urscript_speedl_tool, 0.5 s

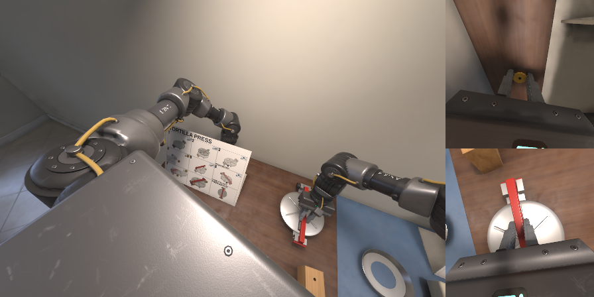R 344 673 158, -16 93 -34, -92 -1 40, 18. L 2 733 519, -13 98 12, -66 0 -75, 27. Base. Camera 749, 0 78 62, 100 0 0

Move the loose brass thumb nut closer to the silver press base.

speedl(in_tool([0.004, 0.001, -0.011, 0.00, 0.01, 0.00]), a=5) # right
rq_move(168) # right
speedl(in_tool([0.093, -0.025, -0.118, -0.03, -0.07, 0.04]), a=5) # left
rq_move(252) # left
set_base([0.000, 0.000, 0.000])
